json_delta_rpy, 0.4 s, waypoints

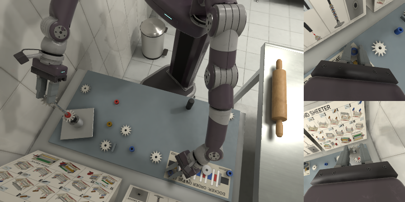R 715 107 314, 66 34 -67, 47 -88 1, 33. L 502 552 34, 73 -15 -67, -20 -98 -1, 23. Base. Camera 593 533 849, -26 -33 -91, -80 61 1

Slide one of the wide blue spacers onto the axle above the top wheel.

{"right": {"position": {"x": 0.1, "y": 0.1, "z": -57.8}, "grip": 0.33}, "left": {"position": {"x": 0.2, "y": -0.1, "z": -0.2}, "grip": 0.20}, "base": {"forward": 0.1, "left": 0.0, "turn_left": 0.0}}
